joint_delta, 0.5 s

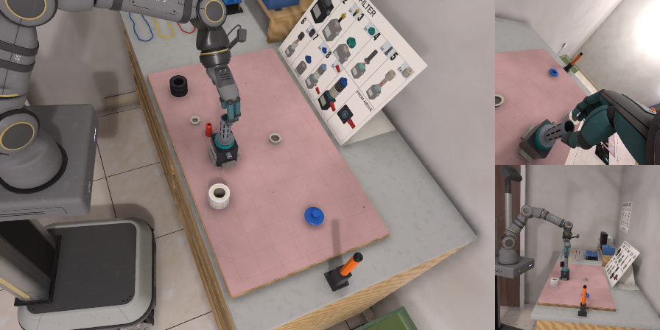R joints -42 25 -29 90 -27 70 100, 507 42 188, 0 0 -100, 26 -96 0, 32, tips 13 17 105, 18 61 105, 3 62 105. Torso joints 573. Camera 420 -524 856, 14 53 -84, 99 -13 9

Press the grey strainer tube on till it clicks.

R500500500500500500500488t500507500i500496500m500494500
